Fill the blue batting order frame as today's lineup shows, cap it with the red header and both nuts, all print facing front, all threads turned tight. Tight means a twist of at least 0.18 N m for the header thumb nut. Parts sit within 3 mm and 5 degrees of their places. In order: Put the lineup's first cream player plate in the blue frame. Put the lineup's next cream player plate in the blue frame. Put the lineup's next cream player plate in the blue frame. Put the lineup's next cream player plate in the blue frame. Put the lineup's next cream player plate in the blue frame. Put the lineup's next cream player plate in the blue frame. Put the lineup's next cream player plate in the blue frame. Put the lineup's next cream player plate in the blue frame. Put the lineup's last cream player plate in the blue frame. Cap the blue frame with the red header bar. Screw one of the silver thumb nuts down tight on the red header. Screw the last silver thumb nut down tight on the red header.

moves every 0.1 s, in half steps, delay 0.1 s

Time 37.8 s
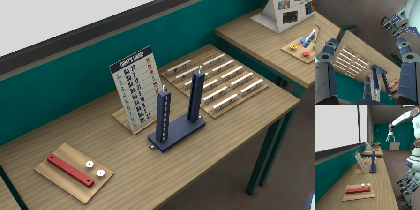C543 R648660495500600500432501426142t500418647i571541647m429541647e639575411

hold
B504500498
B514499495
B527498490
B540497484
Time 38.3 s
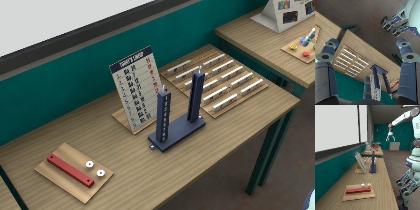C543 R648660497500600501431501427142t500418647i571541647m429541647e637575413

B550496480
B557495477
B561495476
B561495476
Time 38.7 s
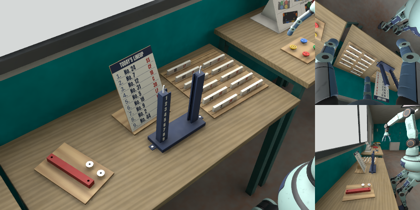C543 R638660514500600501427501432142t500418647i571541647m429541647e625575428

B558495477
B553496479
B544497482
B533497487
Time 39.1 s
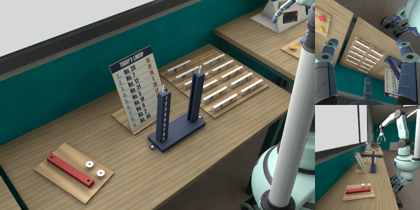C543 R630660533501600500423501437142t500418647i571541647m429541647e610575449

B521498492
hold
hold
hold
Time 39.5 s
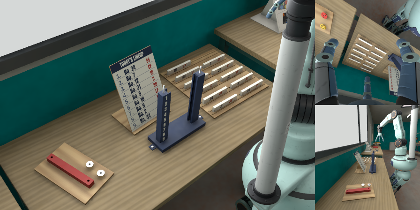C543 R628660539501600500421501438142t500418647i571541647m429541647e605575457

hold
hold
hold
hold
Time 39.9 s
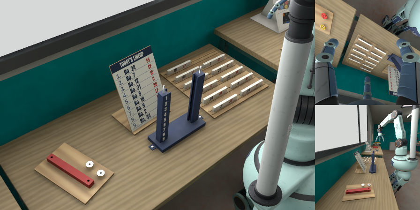C543 R628660538501600500421501438142t500418647i571541647m429541647e605575456

Rt500501500i499500500m501500500
R496508501501504502500t500512500i490494500m510494500
R492520502502508506500
R485540504501516512500t500511500i491495500m509495500
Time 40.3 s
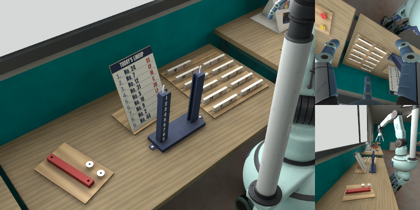C543 R627661538499600501420500440135t500425647i565538647m435538647e605575457

R479556508503522518500t500507499i491495499m509495499
R475566509504526522500t500506500i491495500m509495500
R473570507502528524500t500505500i491495500m509495500
R471572508501530525500t500506500i490494500m510494500
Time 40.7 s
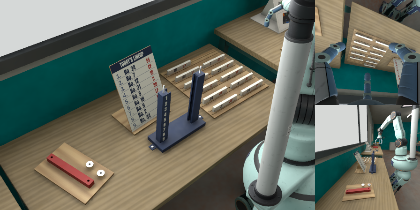C543 R622674540486599504412489454111t500435647i554531647m446531647e607577461

R473572507500530523500t500507500i491495500m509495500
R473572507498528523500t500508500i496498500m504498500
R473572507497528526500t500508500i496498500m504498500
R472572510497528526500t500505500i500499500m501500500
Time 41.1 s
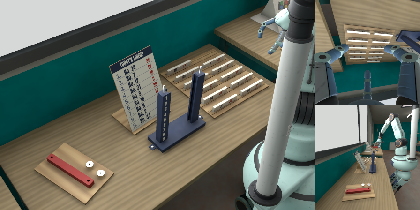C543 R616690541469595507408472474093t500443647i546527647m454527647e610580469

R474570509496526524500t500502500i491494499m509494499
R473568507494524524500t500501500i499499500m501499500
R477562506494522522500t500499500i499500500m501499500
R483546505496516516500t500503500i503502500m497502500
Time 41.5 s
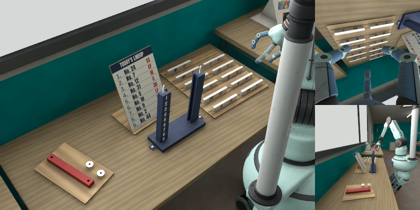C543 R609705543454588510411454494083t500447647i541524647m459524647e614586480

R488528503498510509500
R494512500499506504500
hold
hold
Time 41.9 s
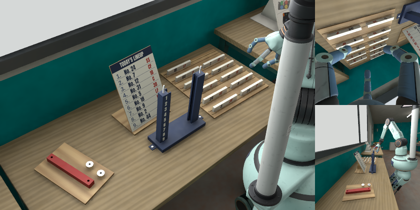C543 R607710544449585512414449501085t500449647i544525647m456525647e616590486

hold
hold
R493504504498502499500t500512500i490494500m510494500
R480508510495506497500
R461514517490512492500t500512500i490494500m510494500
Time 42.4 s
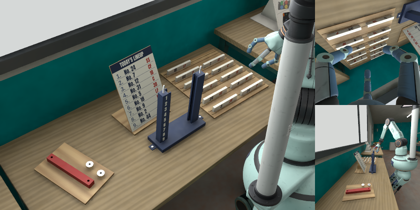C543 R606711545450586512414449502076t500454647i540523647m460523647e616590486

R446518523487520489500t500512500i489494500m510494500
R437522528484524488500t500513500i490494500m510494500
R430524532484526486500t500512500i489494500m510494500
R426526533485528483500t500506500i495498500m506497500
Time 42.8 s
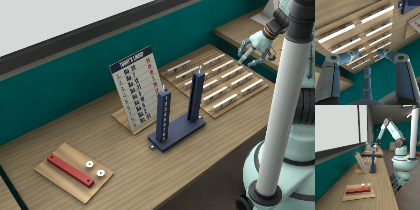C543 R594715550459591509412458521047t500470647i528516647m472516647e609591489

R428524532485528483500t500504500i495498500m505498500
R428524532485530483500t500503499i497498499m503499499
R428526532488530485500t500509497i490494496m509495496
R426526533489530484500t500503499i497498499m503498499
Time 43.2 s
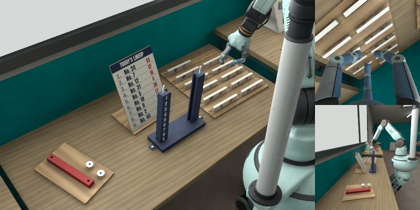C543 R579721557473596506414473543035t500476647i522513646m478513646e598596493

R426526533489530484500t500498501i500500501m500500501
R426526533489532484500
R428526532491532482500
R428526532493530481500t500499500
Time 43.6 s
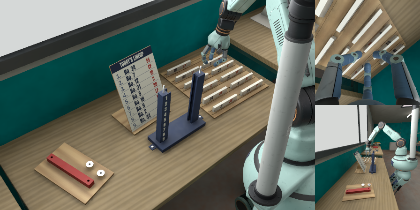C543 R563727564486599503423487563032t500476647i520512646m479512646e587604499

R429526530493530483500
R439524527496526486500
R450526522497520490500
R456534520
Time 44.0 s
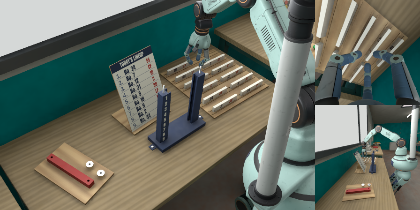C543 R549732570499600500437499577032t500476647i521512647m479512647e576616504

R457544518
R472542512
R489532505502500499500
R496516501
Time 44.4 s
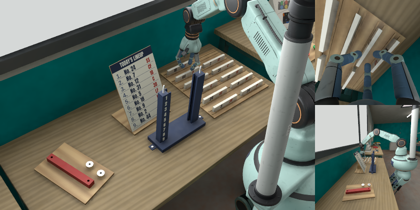C543 R542741573500600500439500579032t500476647i521512647m479512647e571627508

R500504500
hold
hold
hold
R500508500
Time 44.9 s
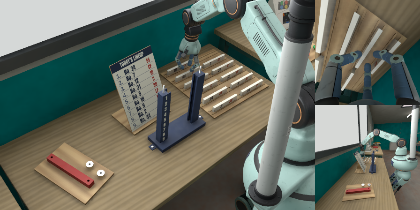C543 R541742573500600500439500579032t500476647i521512647m479512647e570628508

R499518498
R498528499498500501500
R498534501
R500532500
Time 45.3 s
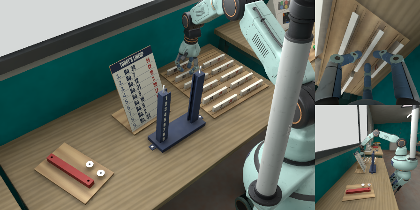C543 R541746573500600500439500579032t500476647i521512647m479512647e569630509

R500522500
R500510500
R500504500
hold
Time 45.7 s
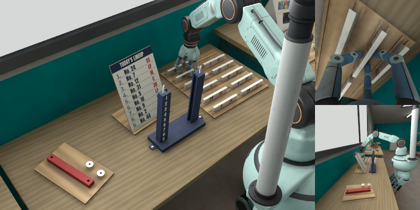C543 R541750573500600500439500579032t500476647i521512647m479512647e569634510

Rt500510500i496497500m509495500
hold
Rt500505500i496497500m504497500
Rt500504500i495498500m504497500
Rt500500499i495498500
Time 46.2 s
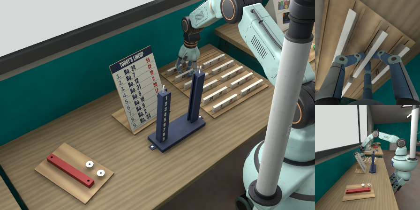C543 R541750573500600500439500579020t500483647i517510647m485509647e569634510

Rt500502499i499499499m502498499
Rt500506497i494496497m507495496
Rt500512495i489493493m513492492
Rt500514493i486491491m515491490
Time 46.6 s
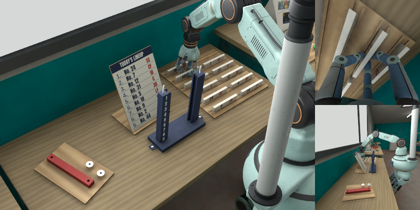C543 R541750573500600500439500579015t500483647i513508646m488508646e569634510

Ri489492493m512491492
Rt500515493i493493496m507491495
Rt500514493i495492496m505491496
hold
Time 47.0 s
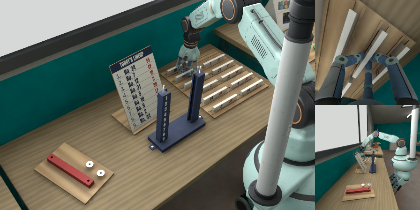C543 R541750573500600500439500579008t500484646i508507643m494507644e569634510

Rm505490496
R500500500
R500494500i496491496m504489496
R500480500
R501460496
R501438487
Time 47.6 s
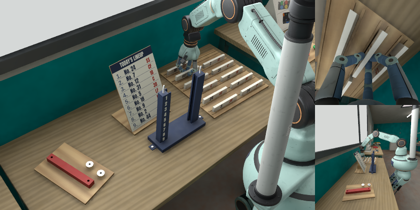C543 R541748573500600500439500579008t500484646i508507643m494507644e569632510

R500422469t500515493i497491497m503489496
R498418447
R498420430t500515492m502488496
R498424424499498498500
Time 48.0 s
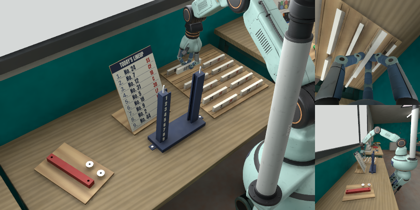C543 R541733566499600500439499579008t500484647i508507644m493507644e571618503

R497426422t500514493i492494494m509492493
R497428422
R497426422
R497424422
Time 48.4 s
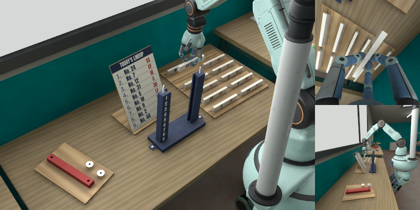C543 R541717549500600501438499578007t500484646i507507643m494507644e574600489

R495428421498498501500
R492430419
R488432416
R483436415
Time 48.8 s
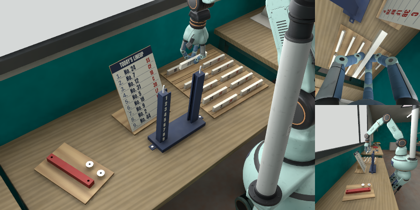C543 R540701532499600501437499578007t500484646i507507643m494507644e579587473

R479440415498498499500
R477444415
R472446412
R468450411
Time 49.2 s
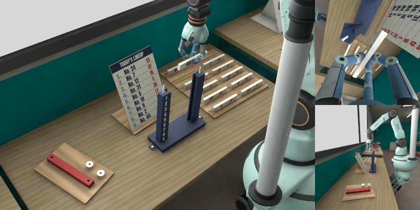C543 R536688513500600501437499577007t500484646i507507643m494507644e585579458

R466456414500498500500
R469468417
R473490431
R480518449
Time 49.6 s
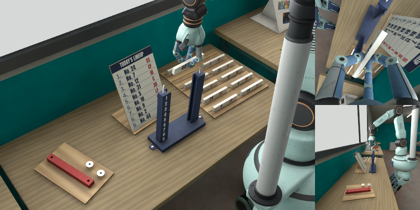C543 R529679495500600501436499577007t500484646i507507643m494507644e591575448

R488534470
R494536485
R497524497
hold
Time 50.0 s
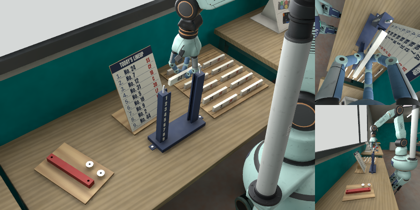C543 R526684487500600501436499577007t500484646i507507643m494507644e589575448

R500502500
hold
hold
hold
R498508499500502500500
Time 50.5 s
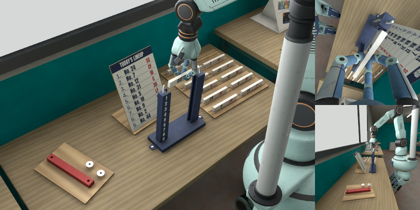C543 R526686487500600501436499577007t500484646i507507643m494507644e589576449

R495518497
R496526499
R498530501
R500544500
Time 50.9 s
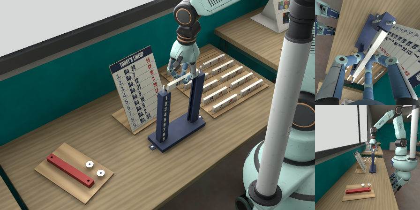C543 R525690487500600501437500577007t500484646i507507643m494507644e587576450

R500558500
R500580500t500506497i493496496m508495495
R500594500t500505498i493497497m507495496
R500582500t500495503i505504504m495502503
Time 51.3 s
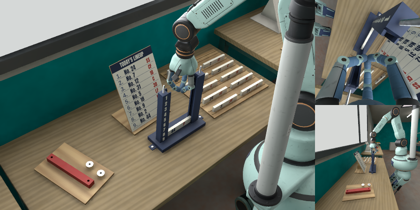C543 R525705487500600500437500577000t500492643i507503642m495503642e580579454

R500540500t500500501i499500501m501499500
Rt500495503i505504504m493504504
Rm495503503
hold
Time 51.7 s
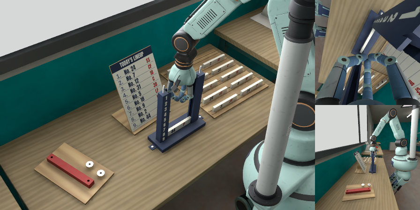C543 R526713487500600500437500577005t500489646i509505645m492505645e573583458

Rt500496500i503502501m496502501
R500508500t500489500i510505500m490506500
R500520500i509505500
R500542500
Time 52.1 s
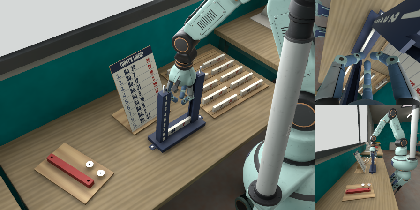C543 R526714487500600500437499577021t500481646i516509646m484509646e573583458

R498562501
R498576501
R498580501
R500576500500500500500
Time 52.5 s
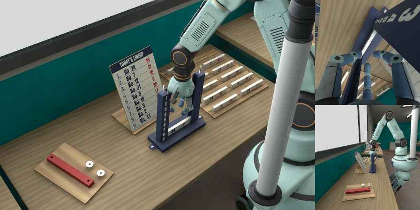C543 R525728487500600500437500577032t500476647i521512646m479512646e565589463

R501572502
R501562502
R500550500
R499538498
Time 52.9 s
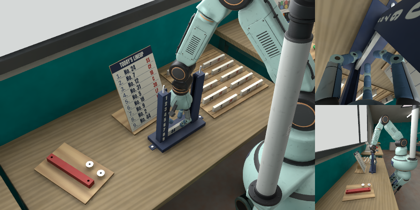C543 R525743487500600500437500577032t500476647i521512646m479512646e555599470

R500528500
R500518500
hold
hold
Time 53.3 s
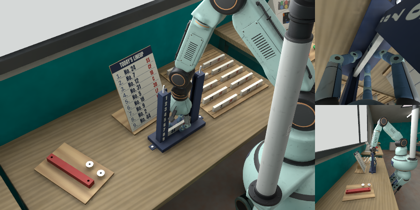C543 R525748487500600500437500577032t500476647i521512646m479512646e551604472

Rt500502500i498499500m501499500
Rt500508500i493496500m507496500
Rt500504498i495497498m505497498
Rt500505500i496498500m504498500
Rt500504500i496498500m504498500
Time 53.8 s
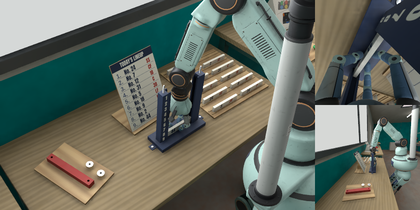C543 R525748487500600500437500577022t500481646i517510646m483510646e551604472

Rt500503501i498499501m502499501
Rt500499500i497498500m503498500
Rt500503498i497498498m503498498
Rt500508496i491494495m509494495
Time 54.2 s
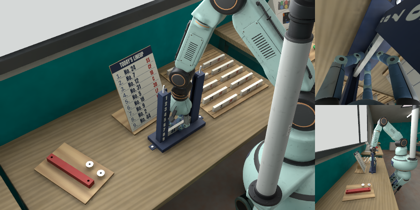C543 R525748487500600500437500577018t500483647i514509647m485509647e551604472

Rt500514494i486491492m513492492
Rt500513494m512492493
Rt500513494i491492494m509492495
Rt500514493i495492495m505492496
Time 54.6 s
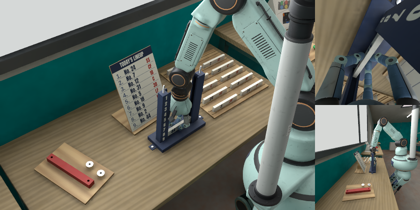C543 R525748487500600500437500577008t500484646i507507644m492507643e551604472

Ri495491495m504491496
Rt500513494
Ri496490496m503491496
R500496500
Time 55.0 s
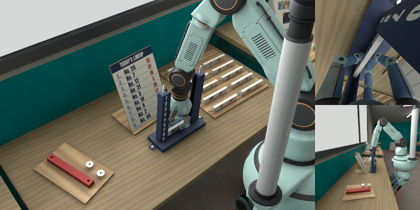C543 R525748487500600500436500577008t500484646i507507644m493507643e551604472

R500492500
R500492500i496490496m503490497
hold
R500502500
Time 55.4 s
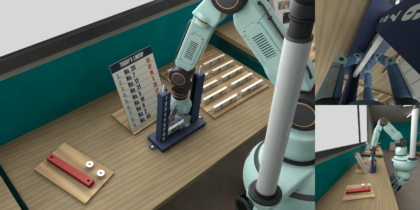C543 R525747487500600500436500577008t500484646i508506644m492507644e552603472

R500506500t500514493i497490496m502490496
R500508500
R500506500t500513494i496494497m503494497
Rt500506498i499496499m501496499
